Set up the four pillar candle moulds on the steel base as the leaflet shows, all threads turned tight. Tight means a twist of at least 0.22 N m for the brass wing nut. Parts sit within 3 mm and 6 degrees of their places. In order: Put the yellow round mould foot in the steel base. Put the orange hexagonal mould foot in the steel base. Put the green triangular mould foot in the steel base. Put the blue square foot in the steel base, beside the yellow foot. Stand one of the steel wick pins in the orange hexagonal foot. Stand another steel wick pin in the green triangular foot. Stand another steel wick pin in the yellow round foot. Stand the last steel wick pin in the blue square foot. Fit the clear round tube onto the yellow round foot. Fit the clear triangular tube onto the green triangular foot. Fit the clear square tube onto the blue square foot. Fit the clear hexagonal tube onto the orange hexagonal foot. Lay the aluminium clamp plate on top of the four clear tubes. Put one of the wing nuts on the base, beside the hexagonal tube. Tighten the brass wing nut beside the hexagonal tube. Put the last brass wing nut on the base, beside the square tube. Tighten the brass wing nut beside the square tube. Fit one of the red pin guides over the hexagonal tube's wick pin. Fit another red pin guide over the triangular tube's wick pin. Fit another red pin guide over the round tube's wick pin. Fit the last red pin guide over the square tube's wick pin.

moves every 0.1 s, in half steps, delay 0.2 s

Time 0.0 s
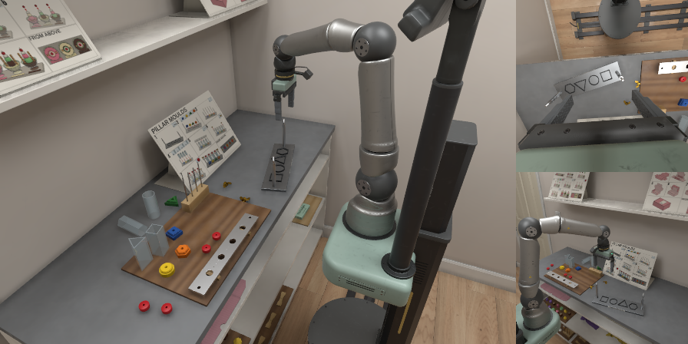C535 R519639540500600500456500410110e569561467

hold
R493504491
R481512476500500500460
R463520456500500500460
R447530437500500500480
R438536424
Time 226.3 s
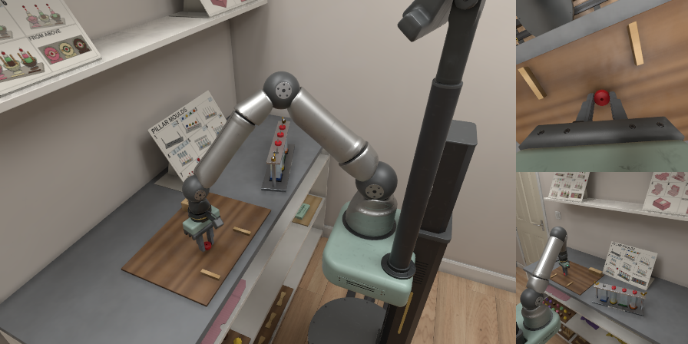C535 R450705445500600500435500424028e516587473

R549452581e568458531
R547458586e567462527
R549460585e567466523
R549462585e566470519
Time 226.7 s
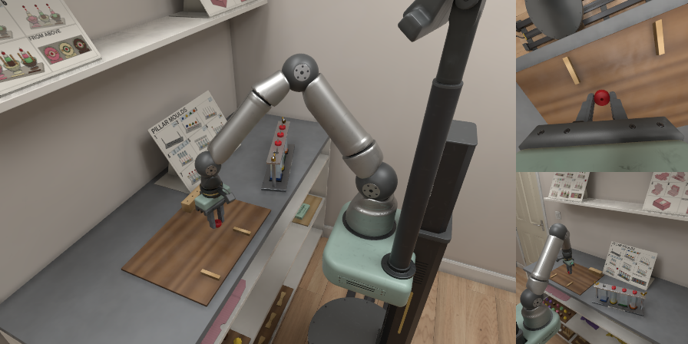C535 R462693464500600500435500424028e531577480

R549462587e566472515
R549464587e563476509
R549464587e559478506
R549464585e557480502
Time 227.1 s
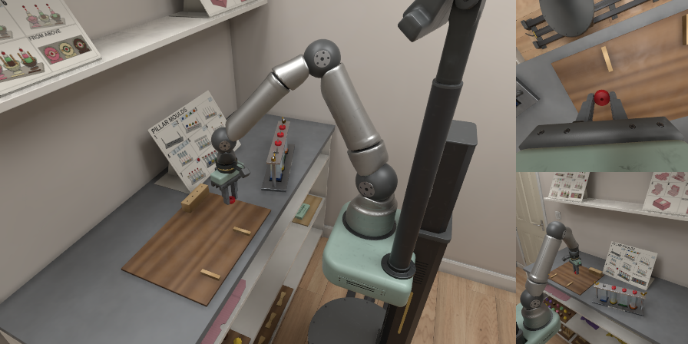C535 R471685481500600500435500424028e545571483

R551464585e552482499
R551464587e548484497
R549462587
R549464587
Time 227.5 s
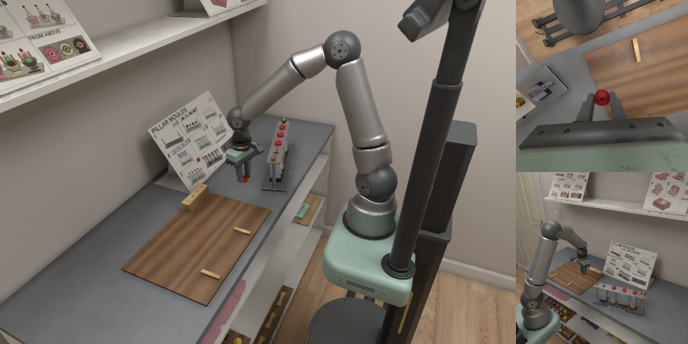C535 R483677500500600500435500424028e557567483

R549466587
R549466587
R549468587
R551472587
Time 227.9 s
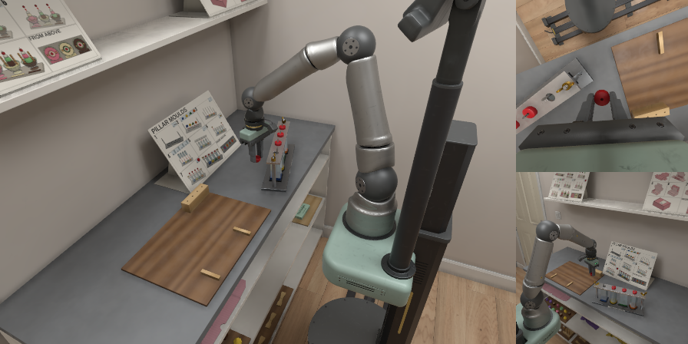C535 R494669519500600500435500424028e564566483

R549478585
R539490566e516506522
R525504544
R512506519
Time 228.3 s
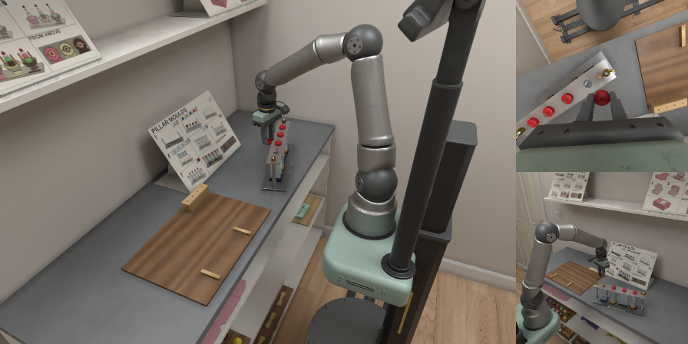C535 R506664539500600500435500424028e569566486

R503502506
hold
hold
hold
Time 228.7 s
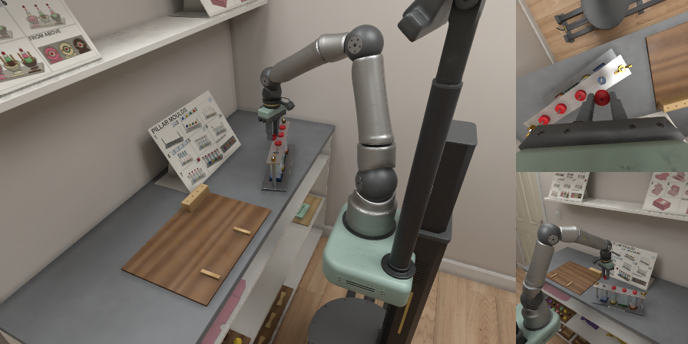C535 R508664541500600500435500424028e569567488

R511506489
R520514482
R518528484
R511540491
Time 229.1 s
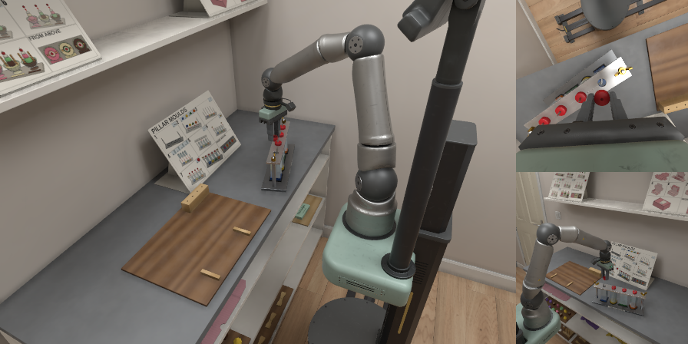C535 R510667539500600500435500424028e570566486

R502540498
R498534500
R494530503
R490528505
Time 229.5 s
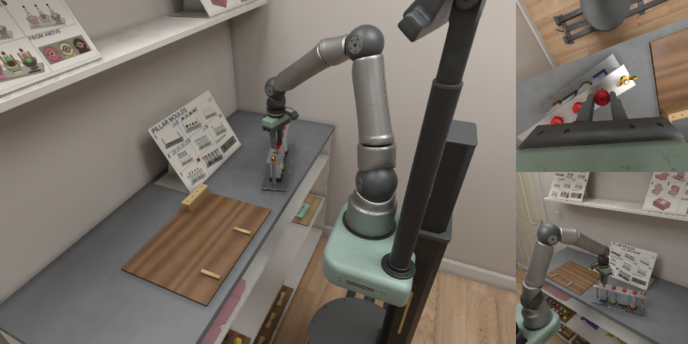C535 R511674538500600500435500424028e569567489

R492526505
R498522502
R502512498
hold
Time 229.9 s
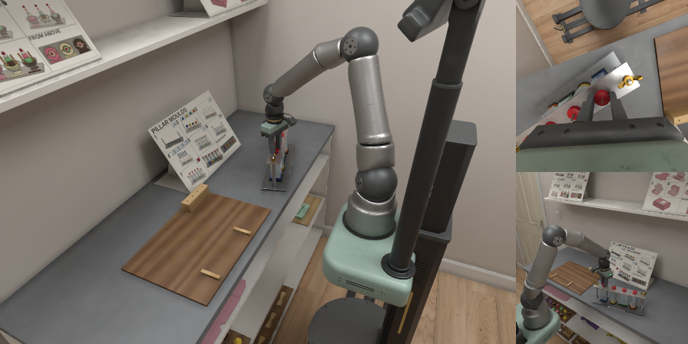C535 R510680539500600500435500424028e567569493

hold
R500502500500500500511
hold
hold
hold
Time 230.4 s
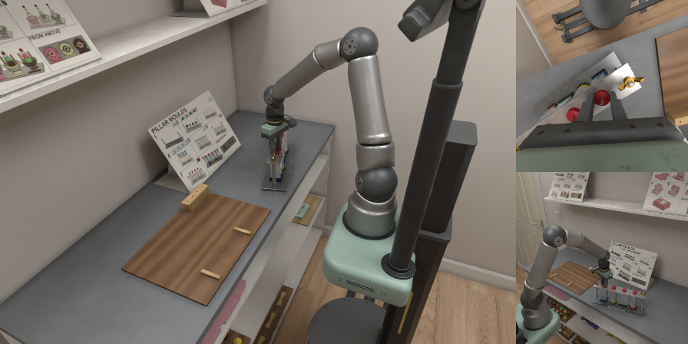C535 R510680539500600500435500424039e567569493

R498490500
R498474500
R500450500500500500521
R502426500
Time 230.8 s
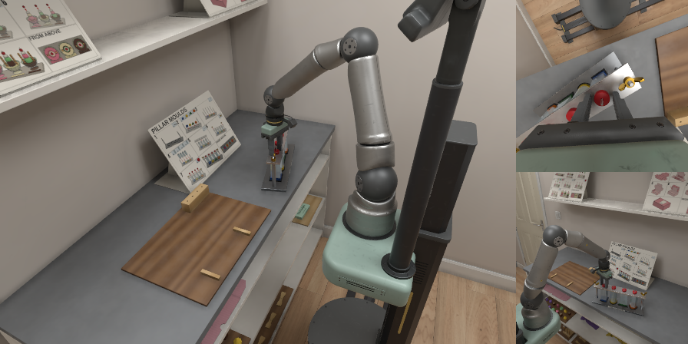C535 R509679539500600500435500424039e567569491

R500410500
R500404500
R500412500
R500430500e512492477
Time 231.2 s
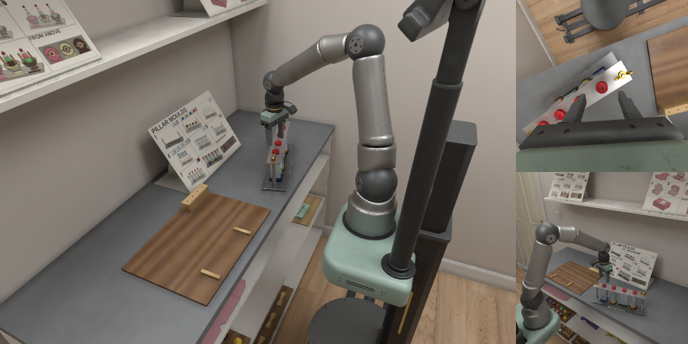C535 R509659539500600500435500424060e570565482

R500458500
R502488502
hold
R500504500
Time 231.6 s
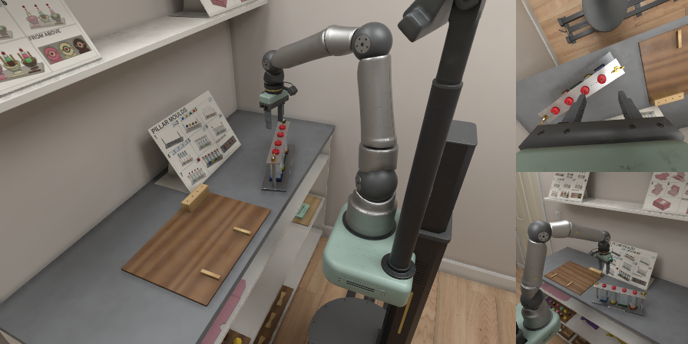C535 R510649539500600500435500424060e571563478

hold
hold
hold
hold
